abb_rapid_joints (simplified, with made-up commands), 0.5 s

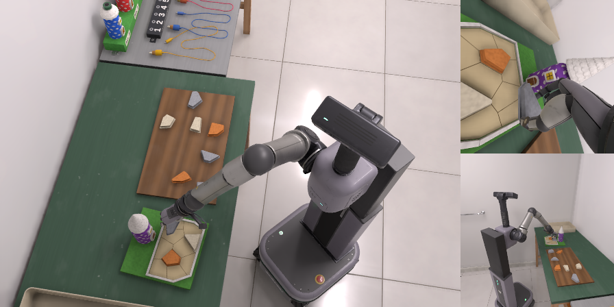R joints 136 -6 -17 104 -36 -1 47, 546 -273 993, -7 -17 -98, 95 -30 -1, 29, tips 12 10 104, 12 65 105, 5 38 53, -8 35 48. Torso joints 831. Base. Camera 700 300 2614, -26 -37 -89, -80 60 -1
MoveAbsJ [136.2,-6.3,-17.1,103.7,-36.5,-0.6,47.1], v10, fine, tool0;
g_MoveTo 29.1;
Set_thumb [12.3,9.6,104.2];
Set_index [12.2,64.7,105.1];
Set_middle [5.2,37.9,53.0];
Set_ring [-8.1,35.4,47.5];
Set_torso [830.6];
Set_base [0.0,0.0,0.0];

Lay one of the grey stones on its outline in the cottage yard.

MoveAbsJ [121.6,-13.3,-16.5,77.6,-23.9,-25.6,60.1], v300, fine, tool0;
g_MoveTo 14.1;
Set_thumb [13.4,17.7,103.7];
Set_index [13.0,56.0,104.1];
Set_middle [5.2,37.9,52.9];
Set_ring [-8.1,34.7,48.3];
Set_base [0.2,0.0,0.0];
